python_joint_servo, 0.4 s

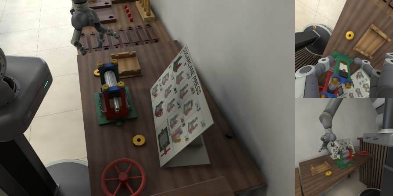R joints -82 30 -7 114 -14 45 19, 202 458 214, 7 -7 -99, 69 72 0, 63, tips 0 -44 176, 30 122 159, 0 42 178, -30 124 157. Torso joints 884. Base. Camera 532 -427 845, -6 68 -73, 100 9 0
arm.servo_j([-1.429, 0.529, -0.128, 1.988, -0.242, 0.786, 0.337])
arm.gripper.move(0.063)
arm.move_thumb(0.000, -0.044, 0.176)
arm.move_index(0.030, 0.122, 0.159)
arm.move_middle(0.000, 0.042, 0.178)
arm.move_ring(-0.030, 0.124, 0.157)
torso.move(0.884)
base.move(0.000, 0.000, 0.000)

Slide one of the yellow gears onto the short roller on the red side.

arm.servo_j([-1.427, 0.549, -0.093, 1.985, -0.294, 0.744, 0.154])
arm.gripper.move(0.064)
arm.move_index(0.030, 0.125, 0.156)
